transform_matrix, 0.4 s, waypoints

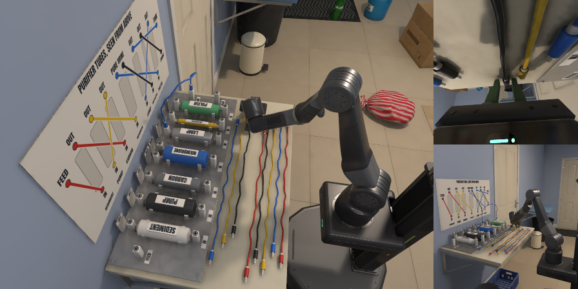R 516 -363 18, -2 -71 -71, 100 -3 0, 25. Base. Camera 512 620 999, 11 -60 -79, -99 -17 0
matrix: 0.019 1.000 -0.019 0.516 0.706 -0.027 -0.707 -0.363 -0.708 0.000 -0.707 0.018; gripper: 0.025
base: 0.000 0.000 0.000

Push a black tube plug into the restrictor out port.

matrix: 0.019 1.000 -0.019 0.516 0.707 -0.027 -0.707 -0.363 -0.707 0.000 -0.707 0.018; gripper: 0.000
